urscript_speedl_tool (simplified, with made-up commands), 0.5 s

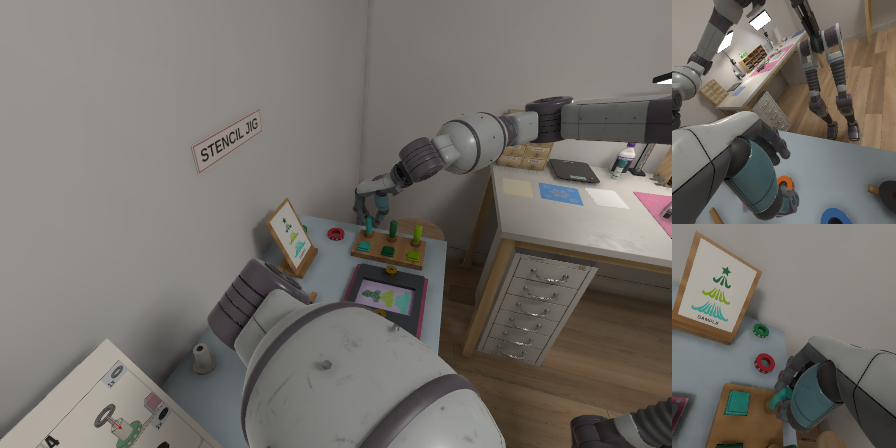R 105 551 816, 1 100 5, -76 -2 64, 9, tips 20 43 152, 33 73 154, 8 71 154. L 31 503 288, 0 100 0, -86 0 -51, 51, tips 21 -23 153, 34 -93 155, 9 -94 154. Base. Camera 625, 0 57 82, 100 -1 0

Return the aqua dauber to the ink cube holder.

right: speedl(in_tool([0.000, 0.000, 0.002, 0.00, 0.00, 0.00]), a=5)
right: rq_move(255)
right: set_thumb([-0.006, -0.036, 0.013])
right: set_index([0.005, 0.031, 0.013])
right: set_middle([0.000, 0.009, 0.005])
left: speedl(in_tool([0.000, 0.000, 0.000, 0.00, 0.00, 0.00]), a=5)
left: rq_move(147)
left: set_thumb([0.000, 0.000, 0.000])
left: set_index([0.000, 0.000, 0.000])
left: set_middle([0.000, 0.000, 0.000])
set_base([0.000, 0.000, 0.000])
